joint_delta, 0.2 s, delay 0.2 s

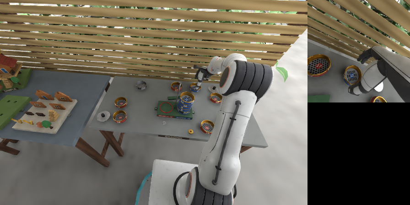R joints 12 39 83 12 27 -23, 808 -96 77, 1 12 -99, 99 -15 -1, 108, tips 21 2 177, 34 131 178, 9 131 178, -14 57 94, -30 56 85. Torso joints 475. Base. Camera 19 165 736, 63 8 -77, 12 -99 0

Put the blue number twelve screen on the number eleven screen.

R497502503493481517501t500499500i500500500m500500500r500500499l500500500 B500500500
